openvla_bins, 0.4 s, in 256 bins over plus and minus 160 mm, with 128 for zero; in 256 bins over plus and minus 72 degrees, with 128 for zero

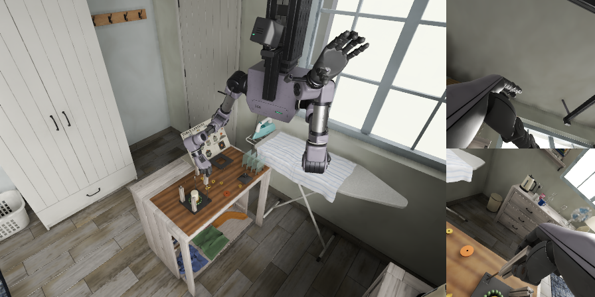R -105 155 1524, -1 79 61, 72 43 -55, 16, tips 15 31 124, 22 62 125, 5 62 125, -12 43 56, -28 39 51. L 288 -225 618, -10 38 -92, -35 85 39, 96, tips 15 12 123, 26 -105 124, 5 -106 125, -16 -106 122, -40 -102 103. Base. Camera 1322, 0 -79 -61

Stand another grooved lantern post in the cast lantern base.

129 131 129 128 128 127 4 128 128 128 128 128 128 128 128 128 128 128 128 128 128 128 128 128 128 128 128 128 255 128 128 128 128 128 128 128 128 128 128 128 128 128 128 128 128 128 128
